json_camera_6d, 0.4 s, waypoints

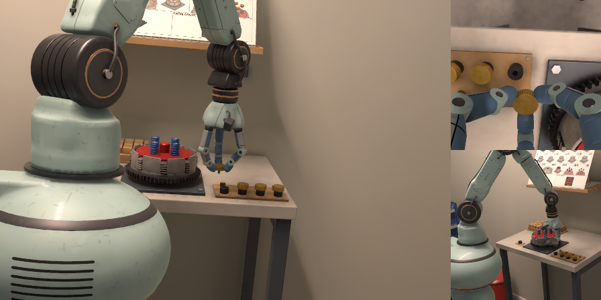R -13 35 1392, -8 97 24, -92 -16 35, 20, tips 0 -19 145, 16 9 146, -16 9 145. Base. Camera 431, 9 -97 -24
{"arm": {"position": [-0.013, 0.035, 1.392], "rotation": [-0.380, 0.192, -0.905, -0.922, -0.165, 0.352], "gripper": 0.020, "thumb": [0.000, -0.019, 0.145], "index": [0.016, 0.009, 0.146], "middle": [-0.016, 0.009, 0.145]}, "base": [0.000, 0.000, 0.000]}

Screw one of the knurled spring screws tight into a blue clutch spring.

{"arm": {"position": [-0.065, -0.029, 1.423], "rotation": [0.310, 0.258, -0.915, -0.946, -0.009, -0.324], "gripper": 0.006, "thumb": [0.000, -0.011, 0.142], "index": [0.003, 0.002, 0.140], "middle": [-0.005, 0.002, 0.139]}, "base": [0.000, 0.000, 0.000]}
